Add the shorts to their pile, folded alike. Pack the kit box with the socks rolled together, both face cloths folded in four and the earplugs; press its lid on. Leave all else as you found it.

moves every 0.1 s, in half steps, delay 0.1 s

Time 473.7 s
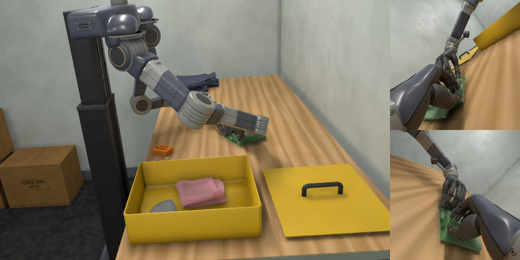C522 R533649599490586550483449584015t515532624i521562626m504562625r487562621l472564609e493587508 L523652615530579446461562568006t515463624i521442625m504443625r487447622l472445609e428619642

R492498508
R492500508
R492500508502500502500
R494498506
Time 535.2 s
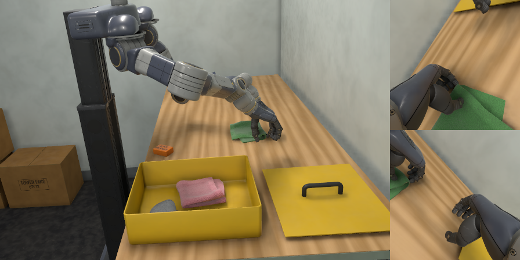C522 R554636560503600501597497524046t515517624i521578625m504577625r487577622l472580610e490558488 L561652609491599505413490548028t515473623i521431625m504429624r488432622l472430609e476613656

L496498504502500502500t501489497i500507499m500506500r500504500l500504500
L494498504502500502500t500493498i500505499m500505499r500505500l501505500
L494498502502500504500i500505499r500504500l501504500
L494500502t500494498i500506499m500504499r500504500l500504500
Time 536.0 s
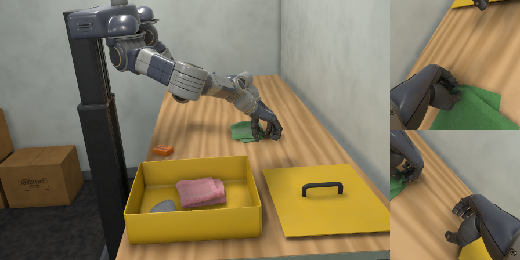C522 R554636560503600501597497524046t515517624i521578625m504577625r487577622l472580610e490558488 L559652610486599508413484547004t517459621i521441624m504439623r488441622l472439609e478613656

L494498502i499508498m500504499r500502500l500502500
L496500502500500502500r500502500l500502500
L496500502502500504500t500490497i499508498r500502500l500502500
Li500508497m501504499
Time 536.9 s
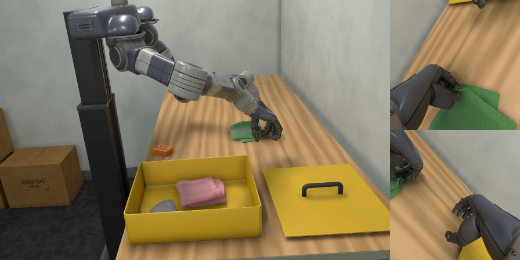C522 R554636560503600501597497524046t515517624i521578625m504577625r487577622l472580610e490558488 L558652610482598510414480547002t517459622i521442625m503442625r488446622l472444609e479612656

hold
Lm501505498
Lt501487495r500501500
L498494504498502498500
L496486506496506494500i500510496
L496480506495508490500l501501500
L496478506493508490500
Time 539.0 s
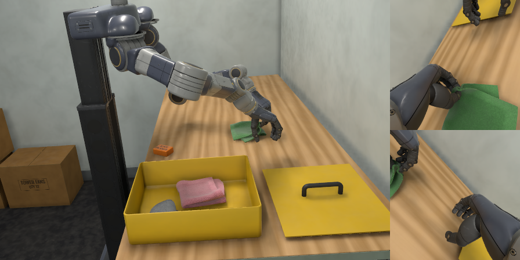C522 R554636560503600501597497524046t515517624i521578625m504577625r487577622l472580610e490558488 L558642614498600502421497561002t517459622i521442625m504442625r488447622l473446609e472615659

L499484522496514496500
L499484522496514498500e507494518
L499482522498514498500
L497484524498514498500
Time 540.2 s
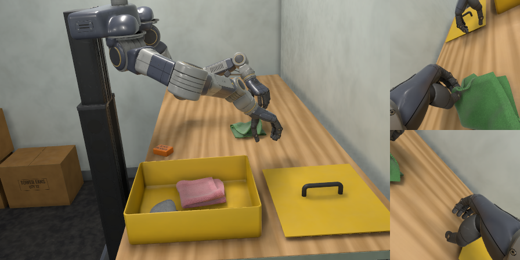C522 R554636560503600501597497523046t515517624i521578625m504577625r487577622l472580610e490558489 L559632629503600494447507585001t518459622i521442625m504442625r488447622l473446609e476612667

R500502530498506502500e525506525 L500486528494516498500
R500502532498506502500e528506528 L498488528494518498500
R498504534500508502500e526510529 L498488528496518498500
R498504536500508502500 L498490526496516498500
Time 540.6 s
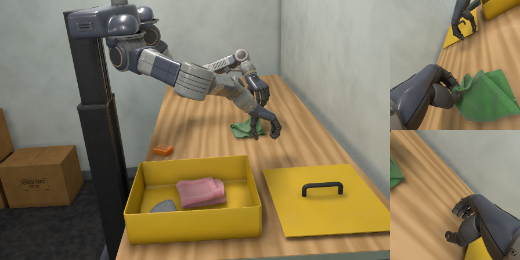C522 R555636566502600500598498519046t515517624i521578625m504577625r487577622l472580610e494560493 L559630635504599490459511591001t518459622i521442625m504443625r488447622l473446609e478609671

R498504536500508500500 L497492524494516496500
R498504538500508500500 L496494526494516498500
R498504538500508502500 L496496528496516498500
R498504538498508502500 L498498526496516498500i499511496
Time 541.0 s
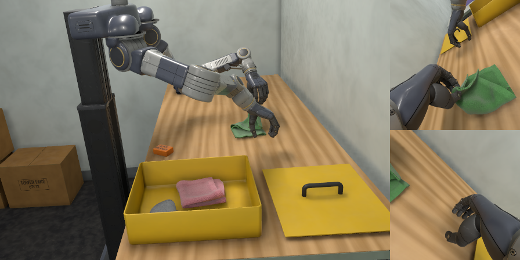C522 R555637574501600500599499512046t515517624i521578625m504577625r487577622l472580610e499564500 L558628640504599486471515594001t518459622i521442625m504443625r488447622l473446609e480607673

R500504538498508502500 L498498526494516498500
R500506538500508502500e525508543 L498498526494514498500
R498506538500508502500e522506541 L496500526496514500500
R498504536500508500500e518508539 L495500524496514500500
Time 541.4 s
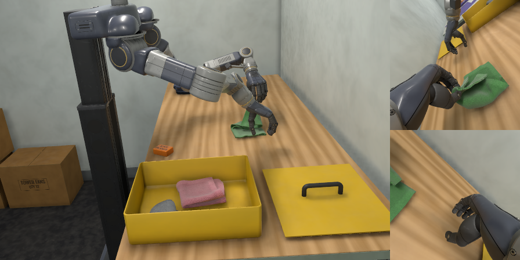C522 R555639582499600500600501506046t515517624i521578625m504577625r487577622l472580610e504566508 L558628646503598481482519597001t518458622i521441625m504443625r488447622l473446609e483604676

R498506534500508500500 L495498524496514500500
R500506534500506502500 L495498524496512498500
R498506534500506502500 L495500522496512498500
R498504530500506502500 L497500520496510500500
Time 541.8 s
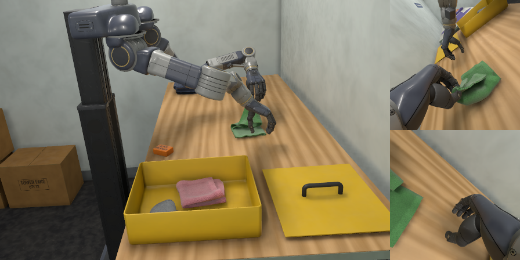C522 R555640590497600500600503500046t515517624i521578625m504577625r487577622l472580610e507569517 L557628652502598478492522597001t518458622i521441625m504443625r488447622l473446609e485601679

R500504528500506500500 L497500512498506500500
R499504524500506500500
R497502514
hold
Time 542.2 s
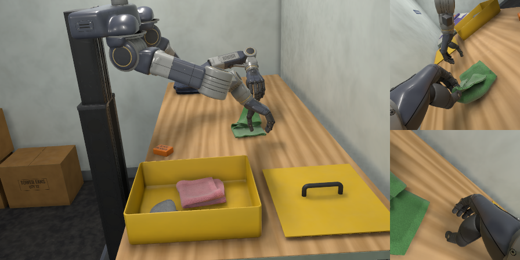C522 R555642597496600499600503496046t515517624i521578625m504577625r487577622l472580610e509571524 L557629654501597476497524597001t518458622i521441625m504443625r488447622l473446609e487599680

hold
hold
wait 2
R500498498 L498498496
hold
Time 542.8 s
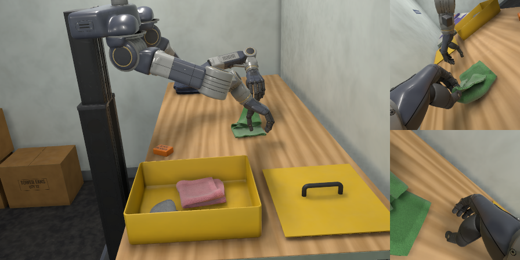C522 R555642598496600500600504495046t515517624i521578625m504577625r487577622l472580610e509571524 L557629654501597476497524597001t518458622i521441625m504443625r488447622l473446609e487599680

hold
hold
R509500514500498500500e507494516
R520500527500496502500e512492531
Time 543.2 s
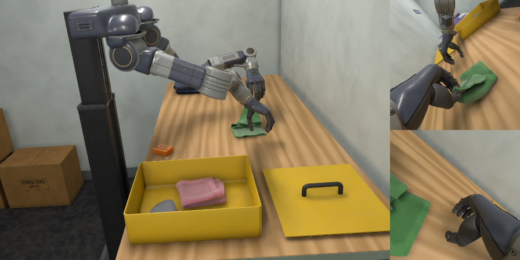C522 R555642598496600500600504495046t515517624i521578625m504577625r487577622l472580610e509571524 L557629654501597476497524597001t518458622i521441625m504443625r488447622l473446609e487599680

R524502537e512494541
R524504539500496502500
R522506539502494502500
R518508535502496502500
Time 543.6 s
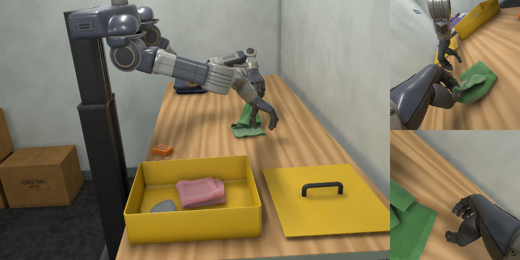C522 R561643606494600499600506499046t515517624i521578625m504577625r487577622l472580610e512570532 L557629654501597476497524597001t518458622i521441625m504443625r488447622l473446609e487599680

R514510535500496502500
R510512533500496502500
R506516532
R502520528500498500500
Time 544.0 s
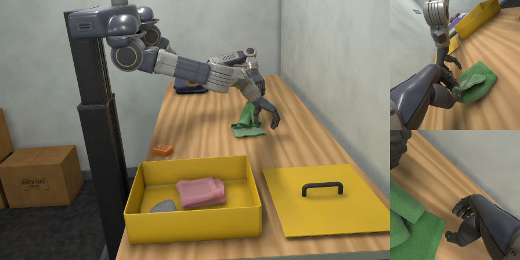C522 R564646614492600500600508502046t515517624i521578625m504577625r487577622l472580610e512571541 L557629654501597476497524597001t518458622i521441625m504443625r488447622l473446609e487599680

R497526522
R497528518
R497526510e495508522
R498520502
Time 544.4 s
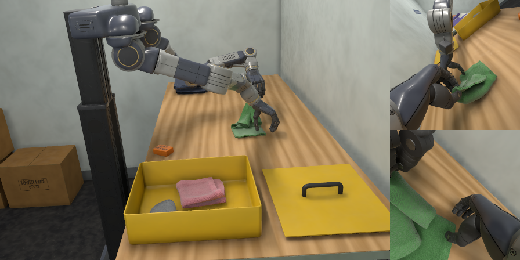C522 R564652619492600499600508503046t515517624i521578625m504577625r487577622l472580610e511574548 L557629654501597476497524597001t518458622i521441625m504443625r488447622l473446609e487599680

R500512496
R498506498t500501500r500498500l500497500
R496504498t500506500i500497500m500499500r500495500l500494500
R494502498t501512498i500495499m500497499
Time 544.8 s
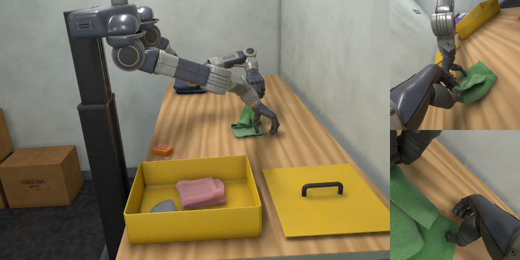C522 R564654619492600499600508502046t515516624i521577625m504577625r487576622l472578610e511575550 L557629654501597476497524597001t518458622i521441625m504443625r488447622l473446609e487599680

R492502498500500502500t501518497i500491499m500495499
R494502496i500493499m500495499r500497500l500498500
R494502496500500502500t501513497i500493499m500495499r500497500l500497500
Rt500492502i500503501m500500501
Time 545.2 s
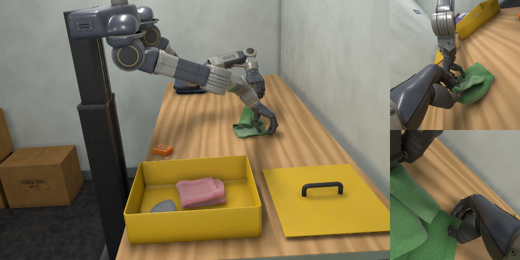C522 R563654619491600499600509503024t516532622i521569624m504572624r487571622l472573610e511575550 L557629654501597476497524597001t518458622i521441625m504443625r488447622l473446609e487599680

R494500498t500498502i500499501m500500501r500497500l500497500
R492500498500500502500t500506499i500495499m500498500r500497500l500497500
Rt501514496i500490498m500495499r500497500
R492502496500500502500t501514496i500491498m500495499r500497500l500497500
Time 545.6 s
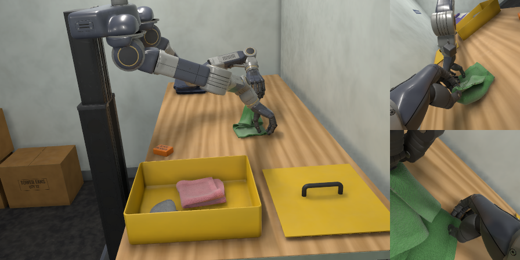C522 R562654619490599500599510503018t515534622i521566624m504570625r487568622l472569610e511575550 L557629654501597476497524597001t518458622i521441625m504443625r488447622l473446609e487599680

R494502496500500502500m500496499r500497500l500497500
R494500496500500504500i500495499m500496499r500497500l500497500
R494500496t501506499r500497500l500497500
R494500498500500504500t501506498i500494499m500497500r500497500
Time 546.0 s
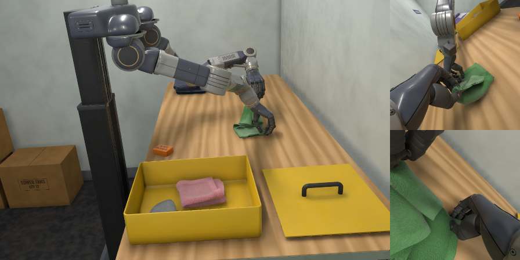C522 R561654619488599500599512503006t516542620i521562624m504565624r487564622l472566610e511575549 L557629654501597476497524597001t518458622i521441625m504443625r488447622l473446609e487599680

R494500498500500504500t501506498m500497500l500498500
R492500498500500504500t500507498i499493499m500497500r500498500l500498500
R492502498500500506500i499493498r500498500l500498500
R494502498500500506500t501508497i499492498m500497499r500498500l500498500
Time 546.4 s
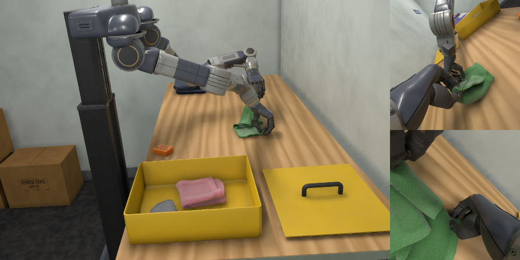C522 R560654619485599500599515503004t516543621i521561624m504563624r487561622l472563610e511575549 L557629654501597476497524597001t518458622i521441625m504443625r488447622l473446609e487599680

R492502496500500504500t501509497i500491498r500498500l500498500
R492502496498500504500m500496500
R494502498498500504500m500496499r500498500l501498500
R494502498500500504500t501510496i500491497m500496499
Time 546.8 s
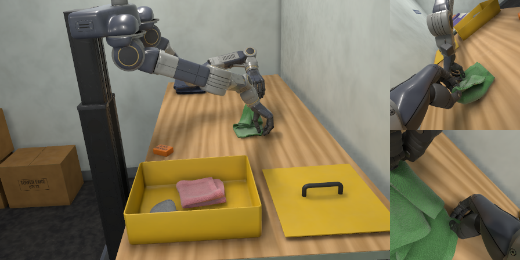C522 R560654619482598499598518502003t516543622i521560625m504562625r487559622l472561610e511575550 L557629654501597476497524597001t518458622i521441625m504443625r488447622l473446609e487599680

Rt501511496m500496499r500498500l500498500
R494502498500500502500i499491497
hold
Ri499490497m500496499r500499500l500499500
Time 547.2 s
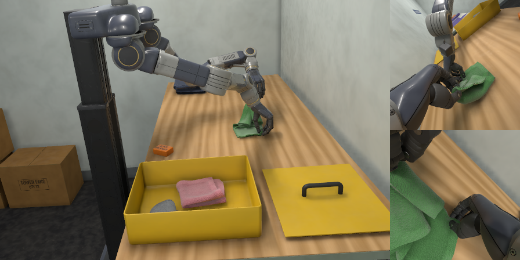C522 R559654619480598500598520502003t516543622i521560625m504561625r487557622l472559610e511575550 L557629654501597476497524597001t518458622i521441625m504443625r488447622l473446609e487599680

Rt501512495m500495498
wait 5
R494494492500500498500 L496494496
R493484486 L494488496
R493476482500500496500 L492486494498502500500
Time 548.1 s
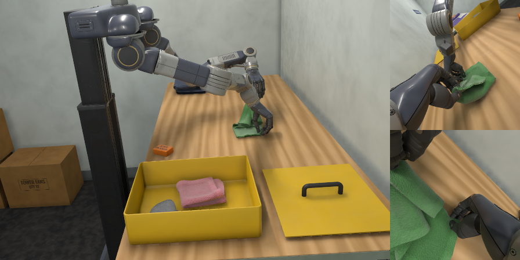C522 R559653618481598499598519502002t516543622i521560625m504561625r487556622l472558610e511575549 L557628654501597476497524597001t518458622i521441625m504443625r488447622l473446609e486599680

R493472482500502496500e507484478 L492486494
R493472482500502496500 L494486494
R493472484500500496500 L494486494
R493470482500500496500 L492486494
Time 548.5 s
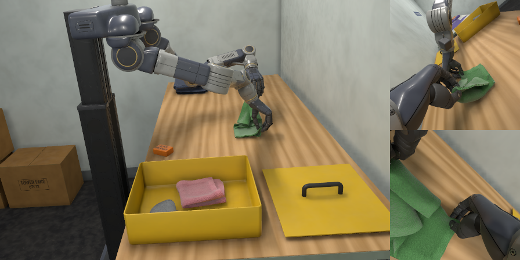C522 R558648615484599499599516501002t516543622i521560625m504561625r487556622l472558610e512572544 L556625653500597475498525597001t518458622i521441625m504443625r488447622l473446609e486600680

R491470479500502496500 L492488494498502500500
R489470479500500496500 L492486492
R491470479500500494500 L491486490
R491470479500502494500e500486474 L490488493
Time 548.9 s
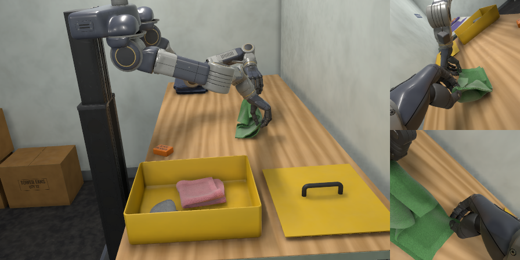C522 R557641611487599499599513501002t516543622i521560625m504561625r487556622l472558610e512570538 L554623652500597474499526597001t518458622i521441625m504443625r488447622l473446609e486600680

R489472479500500496500e500484474 L490488493
R489472477500500494500e500484474 L490488493
R489470477500502494500 L489488491498502500500
R489470477502500494500 L489488491
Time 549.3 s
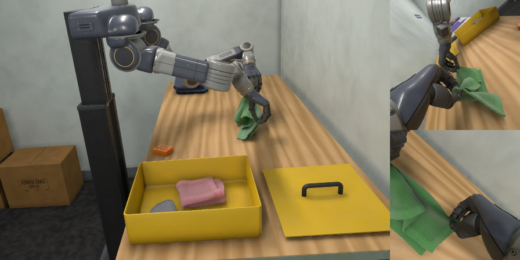C522 R555635606492600499600508500002t516543622i521560625m504561625r487556622l472558610e513567531 L553620651500597474499526597001t518458622i521441625m504443625r488447622l473446609e485601679

R487470477502500494500 L489488491
R487470475500500494500 L489488489
R487472477500500494500 L489488489
R487474477500502494500i500490496 L489488491
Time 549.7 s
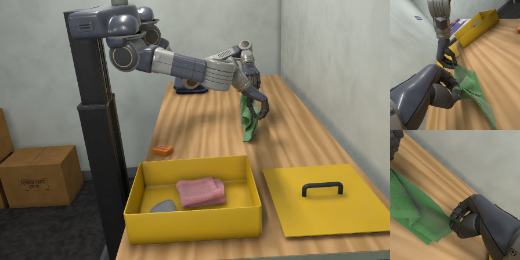C522 R553629601497600500600503500002t516543622i521560625m504561625r487556622l472558610e512565525 L551618649500596473500527596001t518458622i521441625m504443625r488447622l473446609e484602679

R487472477500502494500e497482478 L489490491
R485472475500500494500 L489490489e496498508
R485474477500500494500 L489490489500502500500e495496512
R485476477500500494500 L489490491e497498510
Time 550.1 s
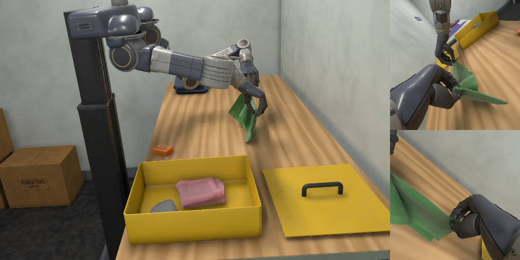C522 R550623596501600500600499500002t516543622i521560625m504561625r487556622l472558610e511561519 L549616646500596473500527596001t518458622i521441625m504443625r488447622l473446609e483602679

R485476477500500494500 L489492491e496500506
R485478477500500494500 L489492489498500500500e496500502
R487478479500500496500 L489492489
R487478479500500496500 L489494491m500505498
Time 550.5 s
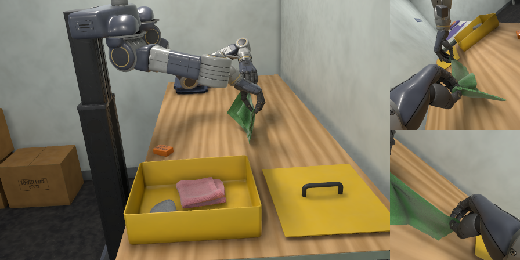C522 R547618591506600500600494500002t516543622i521560625m504561625r487556622l472558610e509559514 L547614644500596473500527596001t518458622i521441625m504443625r488447622l473446609e482603680

R487480479500502496500 L489494491e496500506
R487482479500502494500 L489494491r500501500e497498512
R487484483 L492494492e497498510
R491490488 L494496496
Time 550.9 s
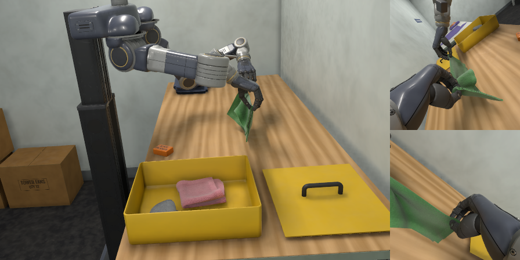C522 R545614587510600500600490499002t516544621i521560625m504561625r487556622l472558610e507557509 L545613642499596473500527596002t518459622i521441625m504442625r488448622l473446609e481603681

hold
L498498500
Lt499487495
hold
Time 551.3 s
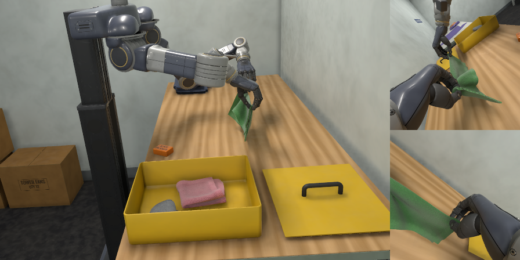C522 R545613586510600500600490499002t516544621i521560625m504561625r487556622l472558610e506557508 L545613642500596472500528596002t518459622i521441625m504442625r488448622l473446609e480603682

R496498498
R496498498500500498500
hold
hold
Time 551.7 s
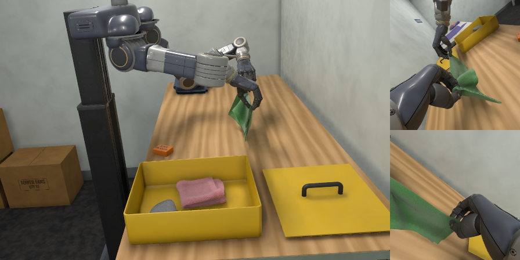C522 R545613586510599500599490499002t516544621i521560625m504561625r487556622l472558610e506557508 L545613642500596472500528596002t518458622i521441625m504441625r488448622l473446609e480603682

hold
hold
hold
R506498500500492500500 L488498499
